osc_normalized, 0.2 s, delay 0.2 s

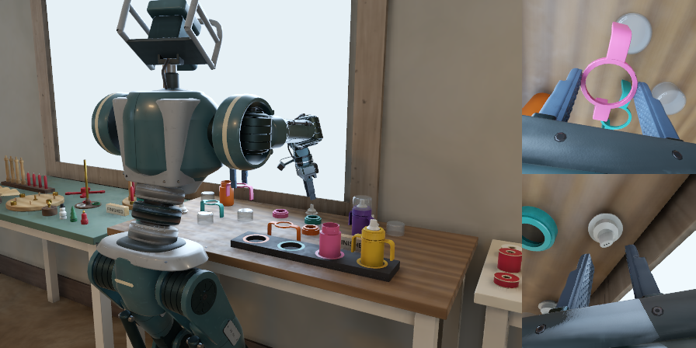R 643 -102 78, 16 -17 -97, 74 67 0, 36. L 484 111 128, 2 -1 -100, -100 0 -2, 58. Base. Camera -848 -815 483, 83 52 -19, 53 -85 0

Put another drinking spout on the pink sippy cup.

[-0.001, 0.000, 0.000, -0.008, -0.005, 0.036, 0.35, 0.000, 0.000, 0.000, 0.000, 0.000, 0.000, 0.05, 0.000, 0.000, 0.000]
